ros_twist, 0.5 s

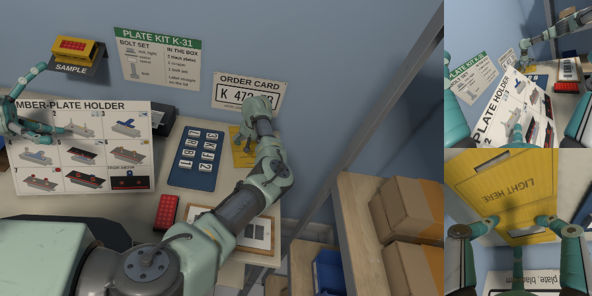R 672 -460 30, 33 -9 -94, 68 71 17, 72, tips 0 -45 147, 38 22 147, -38 22 147. L 449 76 322, 35 -93 -11, -92 -36 13, 142, tips 0 109 127, 94 -55 130, -94 -55 130. Base. Camera -58 -282 800, 66 -7 -75, 0 -100 9

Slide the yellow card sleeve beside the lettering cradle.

right_twist: {linear: {x: -0.024, y: 0.027, z: -0.011}, angular: {x: 0.00, y: -0.01, z: -0.23}}
right_gripper: {position: 0.072}
right_thumb: {thumb_x: 0.000, thumb_y: 0.000, thumb_z: 0.000}
right_index: {index_x: 0.000, index_y: 0.000, index_z: 0.000}
right_middle: {middle_x: 0.000, middle_y: 0.000, middle_z: 0.000}
left_twist: {linear: {x: -0.001, y: 0.000, z: 0.000}, angular: {x: 0.00, y: 0.00, z: 0.00}}
left_gripper: {position: 0.142}
left_thumb: {thumb_x: 0.000, thumb_y: 0.000, thumb_z: 0.000}
left_index: {index_x: 0.000, index_y: 0.000, index_z: 0.000}
left_middle: {middle_x: 0.000, middle_y: 0.000, middle_z: 0.000}
cmd_vel: {linear: {x: 0.000, y: 0.000}, angular: {z: 0.000}}
